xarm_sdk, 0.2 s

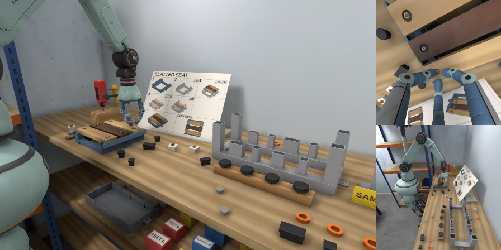R 447 19 85, 0 -1 -100, 81 59 0, 16, tips 0 -15 146, 14 8 147, -14 8 146. Base. Camera -114 -726 354, 74 60 -30, 62 -78 -2
arm.set_servo_cartesian([446.6, 19.3, 84.9, -179.7, 0.7, 126.0])
arm.set_gripper_position(94)
arm.move_thumb(0.0, -15.4, 146.3)
arm.move_index(14.1, 8.4, 146.7)
arm.move_middle(-13.6, 8.1, 146.3)
base.move(0.0, 0.0, 0.0)

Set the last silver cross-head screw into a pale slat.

arm.set_servo_cartesian([450.3, 51.1, 97.8, -179.7, 0.7, 131.1])
arm.move_thumb(0.0, -15.5, 146.3)
arm.move_index(14.3, 8.3, 146.7)
arm.move_middle(-13.7, 8.1, 146.3)
base.move(0.0, -0.2, 0.0)
